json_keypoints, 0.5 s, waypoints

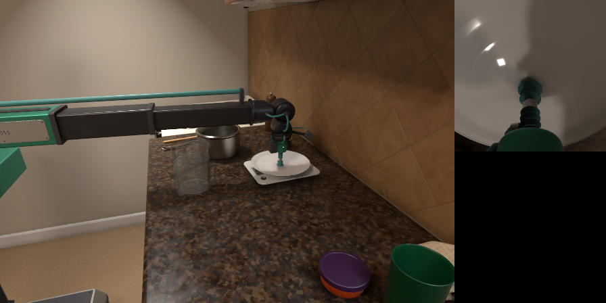R 1037 -102 27, 0 0 -100, 0 -100 0, 40. Camera 678 -924 479, 19 89 -41, 97 -23 -4
{"arm": {"points": [1037.4, -102.3, 147.4, 1037.4, -72.4, 27.4, 1037.3, -132.4, 27.4]}}

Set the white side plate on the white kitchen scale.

{"arm": {"points": [1013.2, -102.6, 241.3, 1013.2, -72.6, 121.3, 1013.2, -132.6, 121.3]}}
